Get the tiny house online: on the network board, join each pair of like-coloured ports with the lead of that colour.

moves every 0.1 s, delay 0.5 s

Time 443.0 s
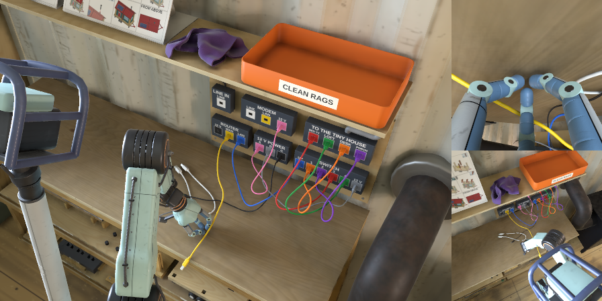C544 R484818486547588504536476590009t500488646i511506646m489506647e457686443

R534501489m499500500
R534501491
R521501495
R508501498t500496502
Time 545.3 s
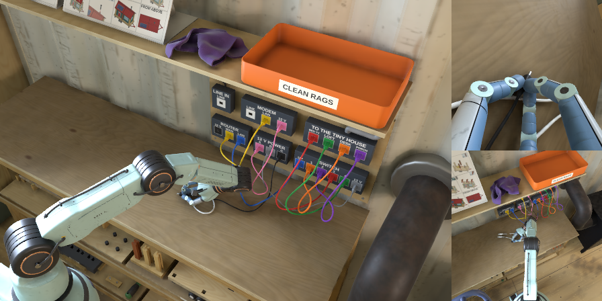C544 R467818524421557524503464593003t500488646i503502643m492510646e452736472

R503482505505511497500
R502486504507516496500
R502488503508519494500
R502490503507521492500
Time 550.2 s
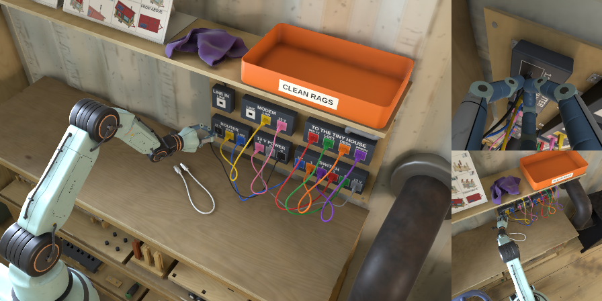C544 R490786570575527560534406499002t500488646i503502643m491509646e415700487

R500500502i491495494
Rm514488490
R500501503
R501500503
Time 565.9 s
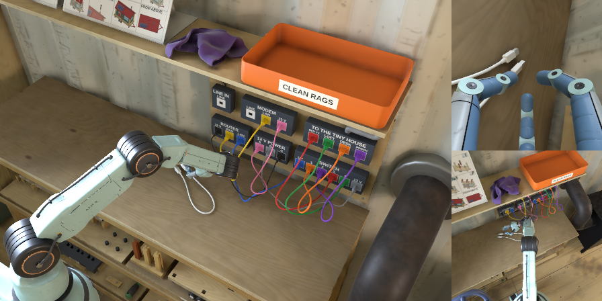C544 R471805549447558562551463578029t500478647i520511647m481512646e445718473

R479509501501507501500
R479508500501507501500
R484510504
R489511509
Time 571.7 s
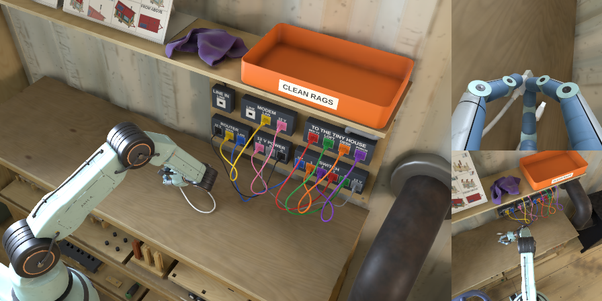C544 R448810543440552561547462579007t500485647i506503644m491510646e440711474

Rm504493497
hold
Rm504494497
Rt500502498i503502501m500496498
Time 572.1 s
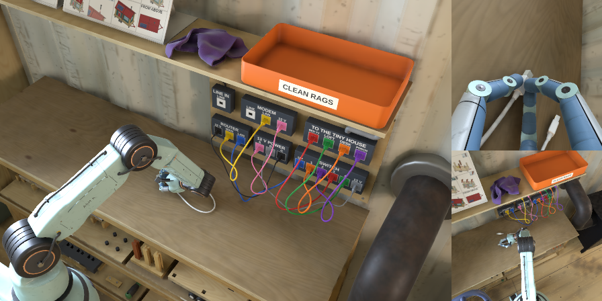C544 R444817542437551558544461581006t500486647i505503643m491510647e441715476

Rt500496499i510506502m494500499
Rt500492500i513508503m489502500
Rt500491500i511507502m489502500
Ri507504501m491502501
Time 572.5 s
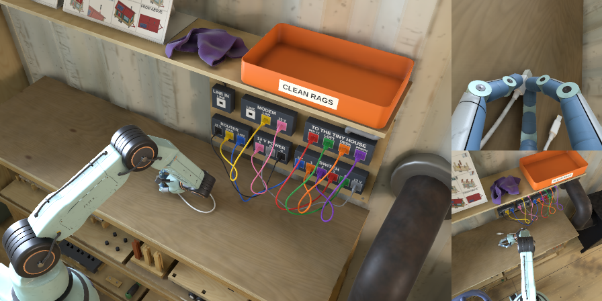C544 R444817542437551558544462581007t500486647i506503644m491510647e441716476

Rt500498500m496501500
hold
hold
hold
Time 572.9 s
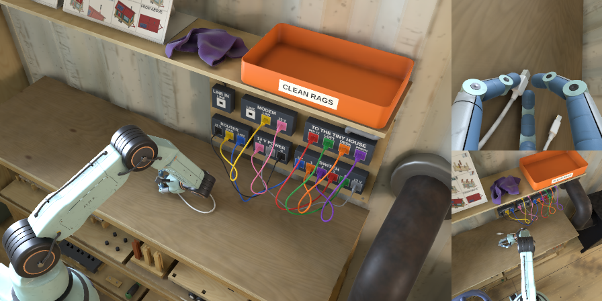C544 R444817542437551558544462581021t500480646i516509646m485511646e441716476

R500499500m498500501
hold
R500499500m499500501
hold
Rm501500500
hold
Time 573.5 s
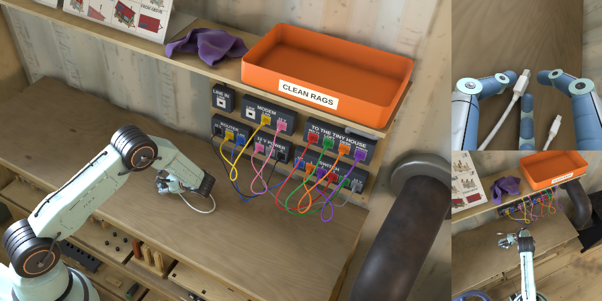C544 R444817542437551559544461581030t500477647i520512647m480512646e441716476

hold
R508489500500501500500t500501500i499499500m501499500
R517478499500503500500
R528474500500510499500
R537476503499517499500
R540483507499520500500
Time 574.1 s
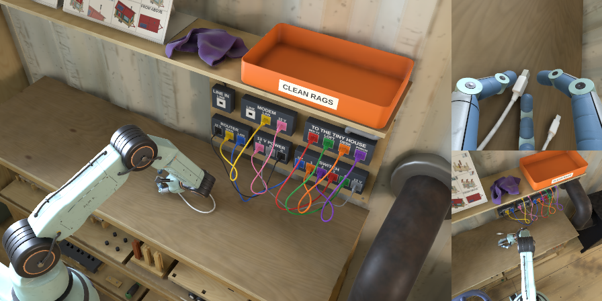C544 R444817542437551559544462581031t500477647i520512647m479512647e441715476

R537492511500518500500
R526503513500511500500
R514512513500505500500
R505510509
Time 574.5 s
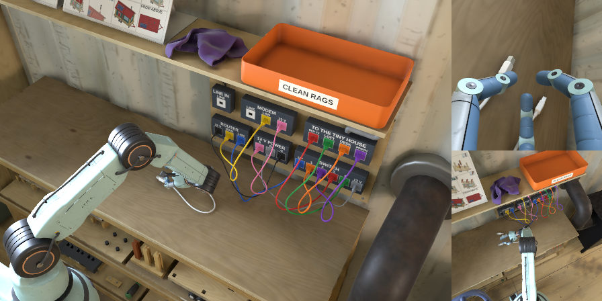C544 R454808542444552565552462576029t500478647i519511647m480511647e441711473

R501503504
hold
hold
R501503508496496501500t500498500i502502500m498501500
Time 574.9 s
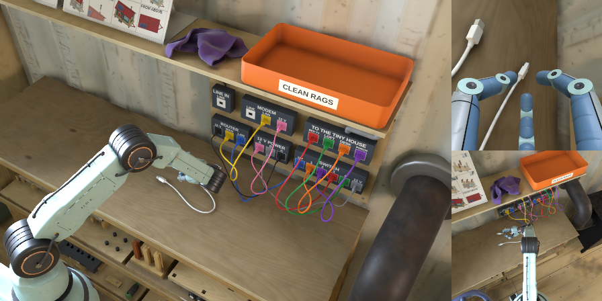C544 R468806547459552575567462564029t500478647i519511647m480511647e442710470

R502507517493492503500
R502509519491490503500t500498500
R500508518491491503500
R494507516495495502500
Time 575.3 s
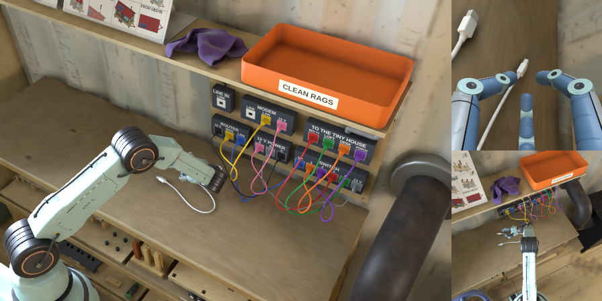C544 R469808549460552575568462563029t500478647i519511647m480511647e443713471

R489507515
R490508512
R493509508
R495509505
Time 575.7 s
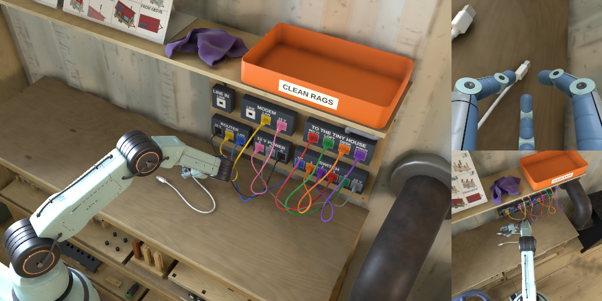C544 R469811555449558563561472574033t500476647i521513647m478512647e444720476

R497508504
R499505502
hold
hold
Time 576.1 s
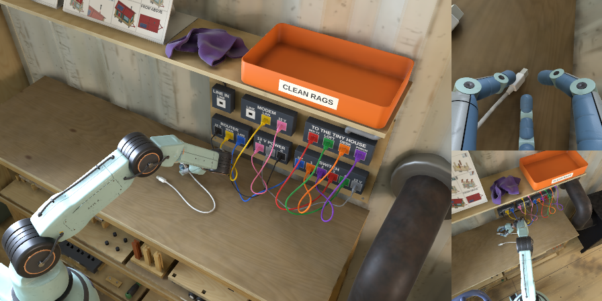C544 R465814561447559560559475577033t500475647i521513647m478512647e443726480

Rm496500501
Rt500506500i495497500m503496501
R498502499t500512500i490494500m508493501
R497503497t500512500i490494500m509493500
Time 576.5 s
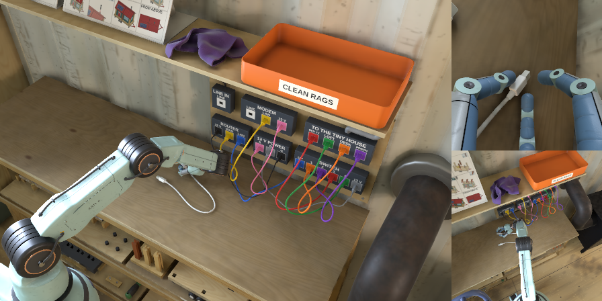C544 R464817562447559561559474577032t500475647i521513647m481512646e443728481

R498502498t500502499i498498499m501498499
R499502499t500502497i497498497m503496496
R500503500
R500503500t500504498m502495498
Rt500505498i497498498m500495499
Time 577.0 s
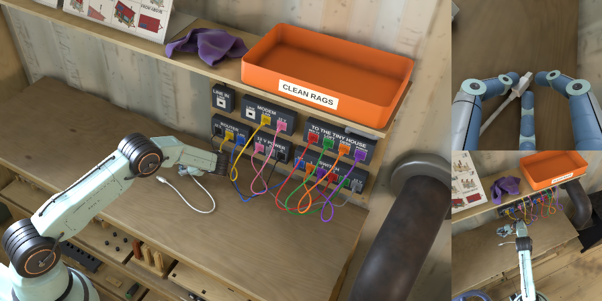C544 R464817562447559561559474577019t500483647i516509647m486510647e443727481

Rt500506497i497498498m500494499
Rt500507497i496498498m501493498
Rt500507497i496498498m502492498
R500499500t500508496i496498498m503491497
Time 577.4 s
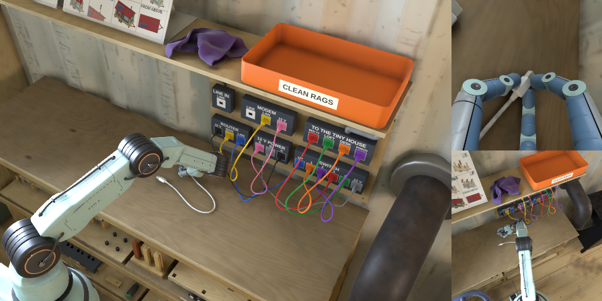C544 R463818561447559561559474577013t500483646i512507644m491509644e443728481

R500496500m502490497
Rt500507497i499499500m501491498
Rt500504499i504502503m498494500
Rt500505498i503501502m499493499
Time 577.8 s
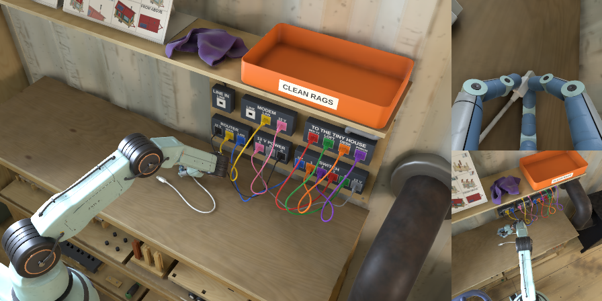C544 R463818561447559561559474576010t500484645i509505642m491509644e443728481

Rt500504498i504502502m498495500
hold
Ri501501500m501495498
Rt500505498i499500500m503494498
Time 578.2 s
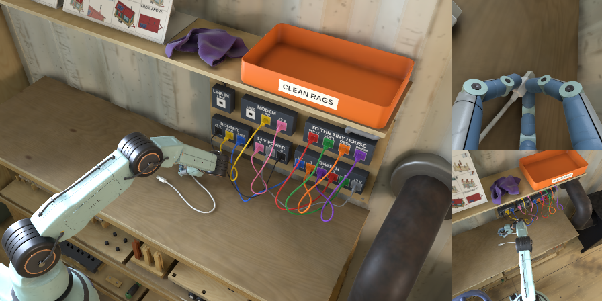C544 R463817561447559561559475577008t500484645i506503641m490509645e443727481

hold
hold
Rm504494498
hold
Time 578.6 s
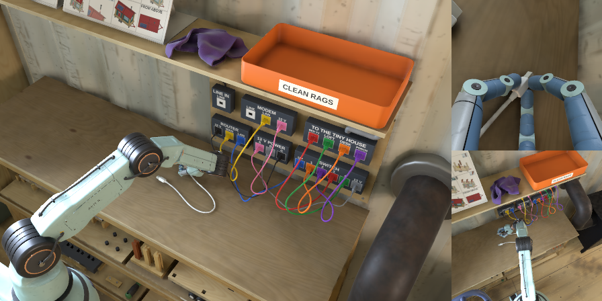C544 R463817561447559561559475577013t500483646i510505644m487508646e443727481

Rm504494497
hold
hold
hold
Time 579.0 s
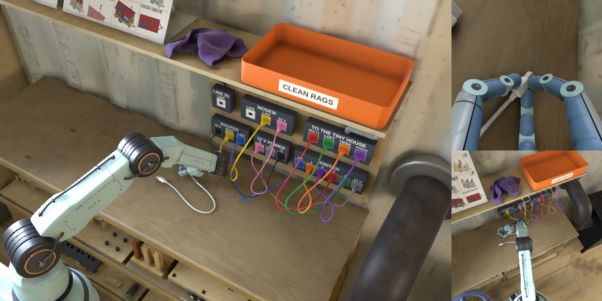C544 R463817561447559561559475577012t500483646i509505644m487508646e443727481

hold
R502491500
R505481499
R505472496502503499500
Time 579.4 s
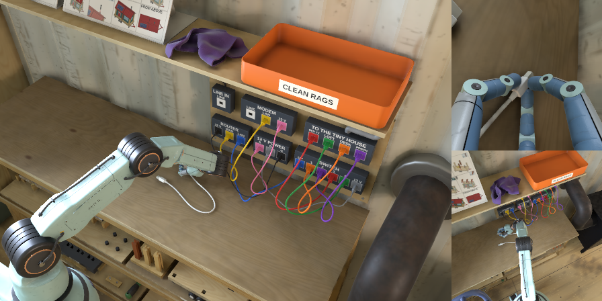C544 R463817561447559561559475577011t500483646i509505644m488508646e443727481

R503467493504508499500
R501464491505512498500
R500464490506515496500
R499464490506517494500
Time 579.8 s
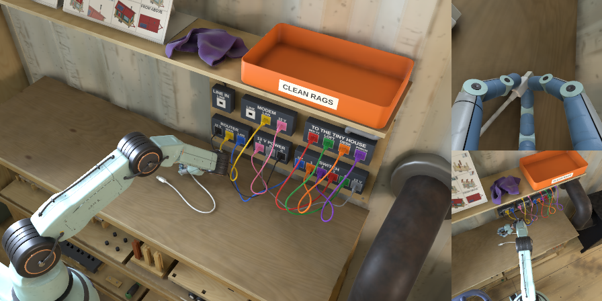C544 R464814561447559561559475577011t500483646i509505644m488508646e443726481

R499464490505518493500
R500464490504519491500
R500463490503519488500
R500462490501520487500
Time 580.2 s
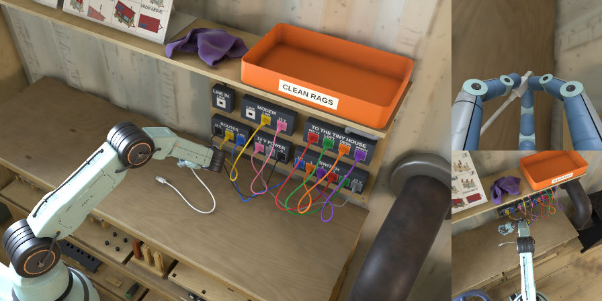C544 R466800558458556571568468566011t500483646i509505644m488508646e439712476

R500461491500520487500t501506498m502494499
R501458491499520487500t501507497i499499499m503494498
R503457491498520487500t501508497i497498498m505493497
R507453491496521490500t501509496i496497497m507492495
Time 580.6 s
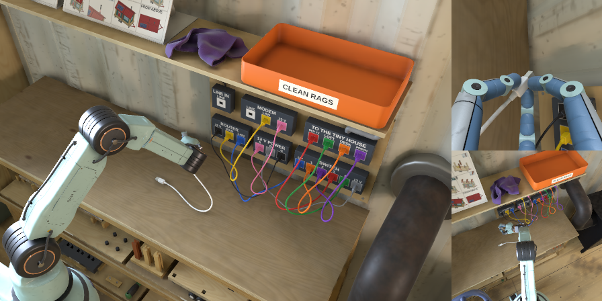C544 R466784554487554583579454542011t500483646i509505644m488508646e427692467

R511450493496521494500t501510495i495497497m508491494
R520453501497520498500t501511494i495497497m509489493
R528463508497517501500t501512494i495497497m509488493
R526479510498512501500t501511495i497499499m507489495
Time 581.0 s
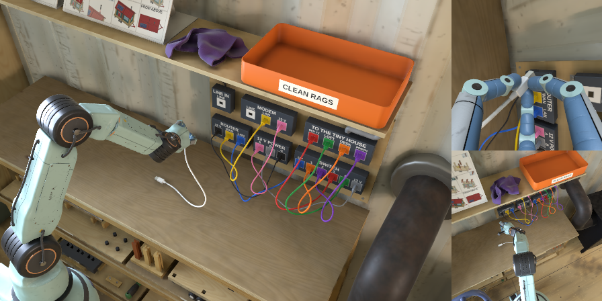C544 R468766550523552582577439518011t500484646i508505643m488508646e408676458

R516494509499506502500t501512494i497498498m508488494
R512500508499504502500t501510495i499500500m506489495
R511501509499503502500t501509496i502501501m503491497
R511503509499502502500
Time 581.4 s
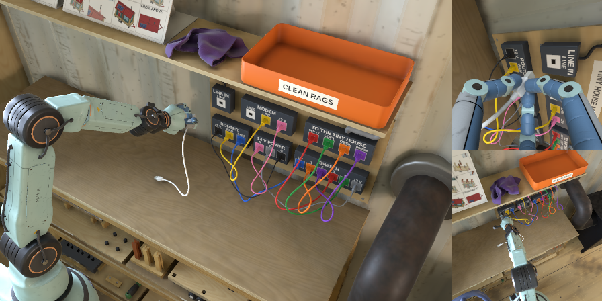C544 R475746548550554568575434498007t500484645i505503641m490508645e395668449

R511503509499503502500m503490497
R511504509498503503500
R512505511499502504500
R513508514500501504500i499499500
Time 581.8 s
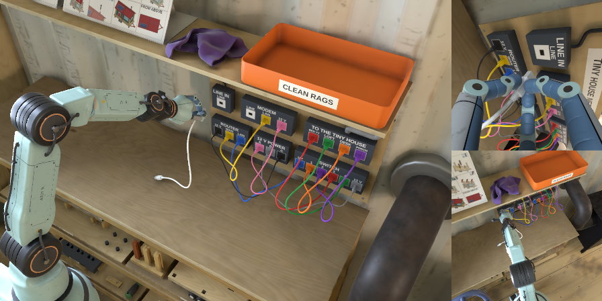C544 R482743552555556561576435491006t500484646i504502641m490508645e397670453

R514509516500500504500t501508496i499500500m502491497
R513508517500499503500t501506497i502502501m501493498
R512505517t501507497i501501501m502492497
R510503514t501508496i499499499m505491496
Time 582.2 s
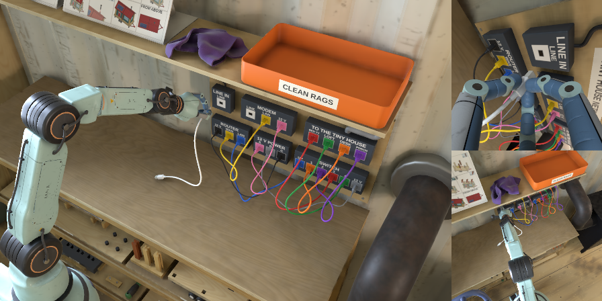C544 R486745556555560558578438489008t500484646i506503641m489508646e401673458

Rt501506497i501500501m502493498
Ri502501501m501494498
Rt501506497i501501501m502493498
R500500500i501501501m501494498
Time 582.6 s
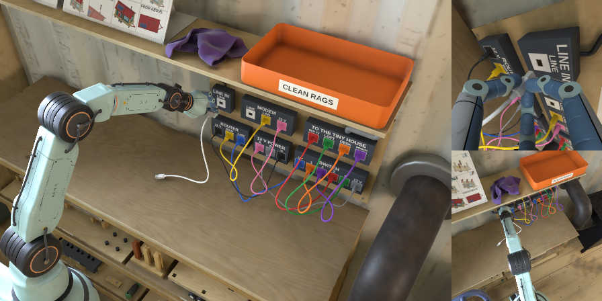C544 R492749563552563558581442490009t500484646i506504642m488508646e407678464

Rm502494498
hold
hold
R501499502499501502500t501505498i501500500
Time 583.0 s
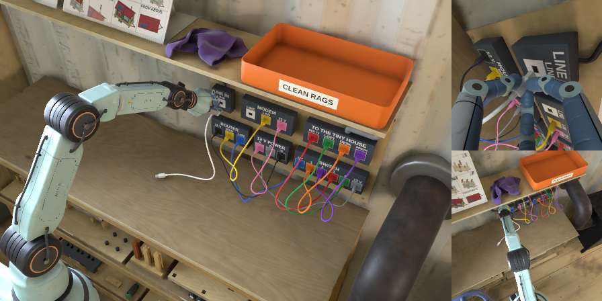C544 R494749566552562558581442490010t500484646i507504643m488508646e409681467

R503498505498501505500
R504498506497501507500t501504498m502495498
R503499505497502508500i501501500
R501498504498502506500
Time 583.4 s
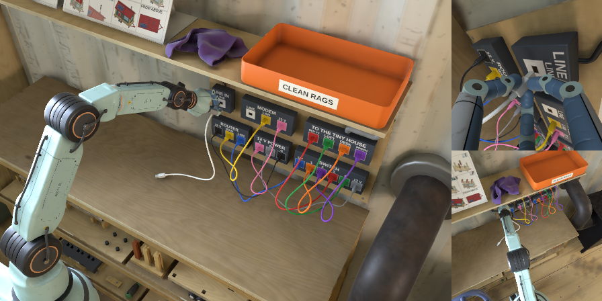C544 R494749566552562558581442490011t500484646i508505643m487508646e409681467

R500499502
R501500501
R501501500i501500501
R502501500t500504499
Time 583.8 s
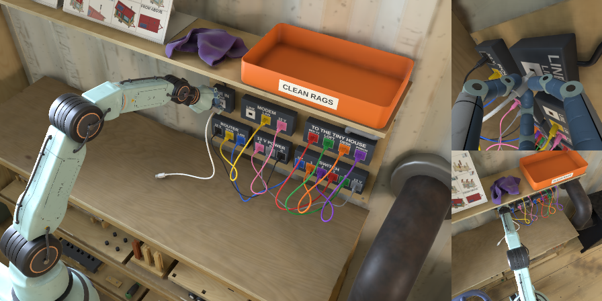C544 R495749567548568555585448490011t500484646i509505643m487508646e411683469

R502501501
R502501502
R502502502i499500499
Rt500506498i498499499m505497498
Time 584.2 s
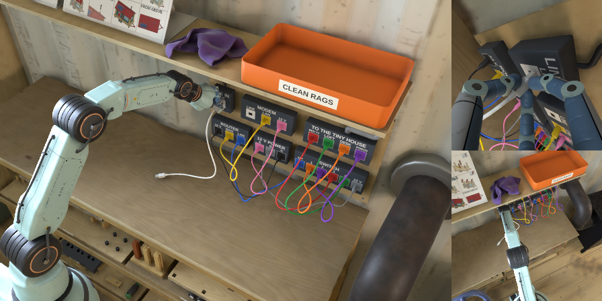C544 R495749568546571554587451490012t500484646i509506643m487508646e412684470

R503501502t500507497i497498498m507496497
Rt500508496i496498498m508496496
R502500503i496498498m509495496
Rt500509496i496498498m510495495
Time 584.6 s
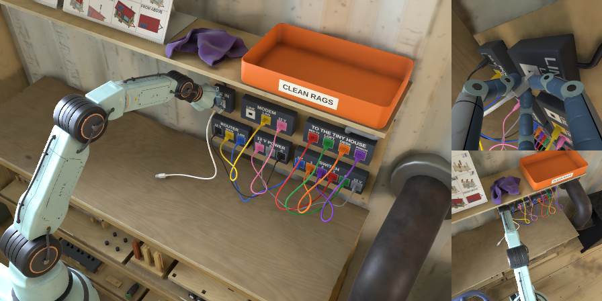C544 R496749568546571554587451490013t500483646i510506644m486507646e413685471

R502500504
Ri498498499m510495495
Ri498499499
hold
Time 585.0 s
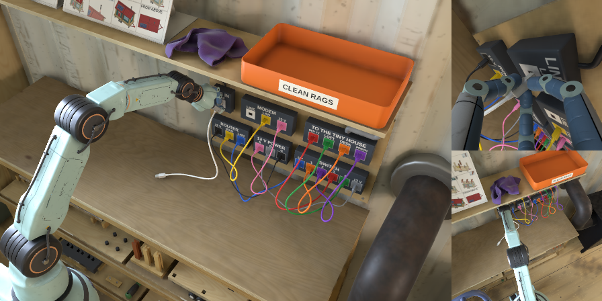C544 R496749569546571553587451490010t500484646i508505643m487507646e413685471

hold
hold
Rm508492495
hold
